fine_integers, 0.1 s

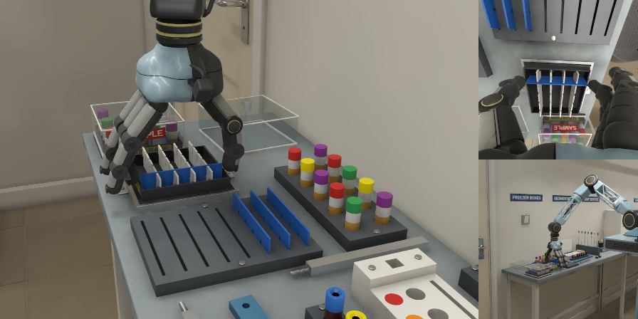R 644 147 48, -2 2 -100, -100 4 2, 123, tips 0 -76 176, 30 100 174, 0 70 178, -30 100 174. Camera 439 -536 370, 36 84 -41, 92 -39 1
64350,14720,4798,-21703,22661,400,12268,0,-7566,17601,3035,9999,17369,0,7032,17845,-3034,9966,17391

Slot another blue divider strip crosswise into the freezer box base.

64360,14726,5081,-21702,22662,400,12742,0,-7866,17601,3034,11199,16669,0,7432,17845,-3034,11166,16691
